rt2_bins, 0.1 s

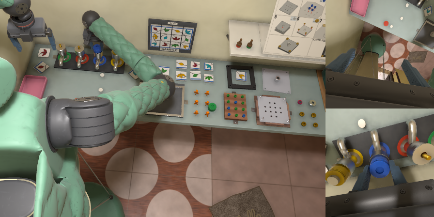R 789 -195 920, 1 0 -100, 17 98 0, 43. L 441 -37 1348, 0 0 -100, 0 -100 0, 110. Camera -303 -366 2200, 47 -10 -88, -11 -99 6

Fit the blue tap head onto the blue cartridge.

0 128 128 128 128 128 128 178 129 128 128 128 128 128 0
